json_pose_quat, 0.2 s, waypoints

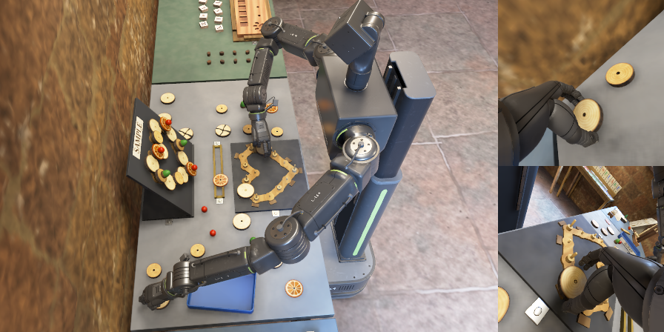R 295 -109 35, 0 0 -100, -17 98 0, 68, tips 13 -1 104, 20 80 105, 5 80 105, -8 35 48, -18 34 44. L 660 435 12, 0 0 -100, -100 -1 0, 58, tips 13 -4 104, 20 -74 105, 5 -74 105, -8 -34 55, -18 -32 50. Base. Camera 435 893 1259, -5 -60 -80, -100 8 1
{"right": {"position": [0.295, -0.109, 0.035], "rotation": [0.001, -0.087, 0.996, -0.002], "gripper": 0.068, "thumb": [0.013, -0.001, 0.104], "index": [0.020, 0.080, 0.105], "middle": [0.005, 0.080, 0.105], "ring": [-0.008, 0.035, 0.048], "little": [-0.018, 0.034, 0.044]}, "left": {"position": [0.660, 0.435, 0.012], "rotation": [0.001, 0.711, -0.703, 0.002], "gripper": 0.058, "thumb": [0.013, -0.004, 0.104], "index": [0.020, -0.074, 0.105], "middle": [0.005, -0.074, 0.105], "ring": [-0.008, -0.034, 0.055], "little": [-0.018, -0.032, 0.050]}, "base": [0.000, 0.000, 0.000]}

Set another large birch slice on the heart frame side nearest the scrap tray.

{"right": {"position": [0.315, -0.119, 0.055], "rotation": [0.001, -0.017, 1.000, 0.002], "gripper": 0.073, "thumb": [0.013, -0.004, 0.104], "index": [0.020, 0.081, 0.105], "middle": [0.005, 0.081, 0.105], "ring": [-0.008, 0.034, 0.053], "little": [-0.018, 0.033, 0.047]}, "left": {"position": [0.660, 0.436, 0.012], "rotation": [0.002, 0.711, -0.703, 0.002], "gripper": 0.042, "thumb": [0.013, -0.013, 0.104], "index": [0.019, -0.069, 0.105], "middle": [0.005, -0.072, 0.105], "little": [-0.017, -0.032, 0.049]}}
